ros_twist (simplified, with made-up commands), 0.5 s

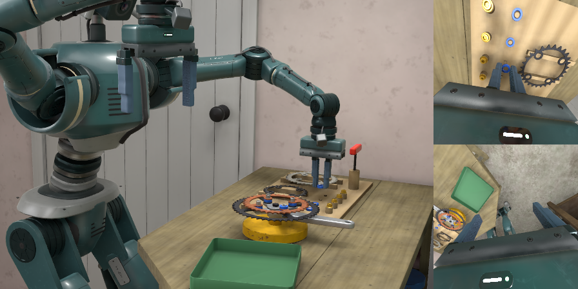R 436 -400 1206, 0 1 -100, -39 -92 0, 110. L 508 319 911, 0 0 -100, -100 0 0, 18. Base. Camera 945 -1261 1339, -42 89 -20, 90 43 1

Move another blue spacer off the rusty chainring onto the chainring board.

right_twist: {linear: {x: 0.000, y: 0.000, z: 0.000}, angular: {x: 0.00, y: 0.00, z: 0.00}}
right_gripper: {position: 0.110}
left_twist: {linear: {x: 0.001, y: 0.002, z: -0.034}, angular: {x: 0.00, y: 0.00, z: 0.00}}
left_gripper: {position: 0.013}
cmd_vel: {linear: {x: 0.000, y: 0.000}, angular: {z: 0.000}}
